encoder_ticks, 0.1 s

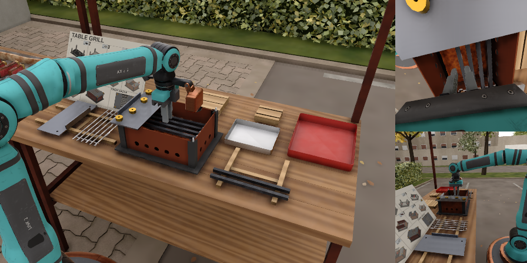R joints -1 -5 106 0 79 76, 600 11 132, 0 0 -100, 96 27 -1, 17. Base. Camera -106 -711 796, 62 52 -59, 64 -77 0
2034,1988,3256,2045,2950,2908,17,0,0,2048

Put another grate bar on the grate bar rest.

2034,1988,3260,2046,2944,2907,17,0,0,2048
